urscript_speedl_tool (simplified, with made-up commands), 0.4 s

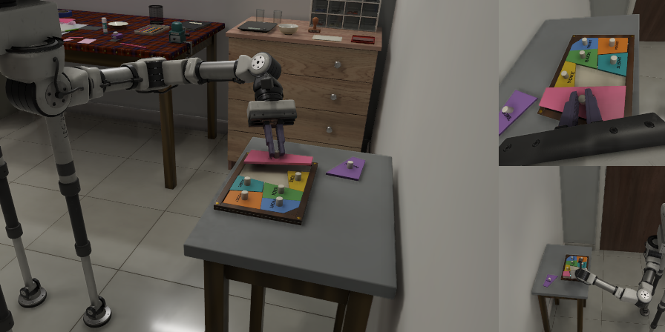R 79 452 916, 13 65 -75, -99 2 -16, 13. Base. Camera 1262, 2 48 88, 100 -3 0

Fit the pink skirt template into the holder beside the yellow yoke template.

speedl(in_tool([-0.009, -0.001, 0.006, -0.01, -0.01, 0.02]), a=5)
rq_move(254)
set_base([0.000, 0.000, 0.000])
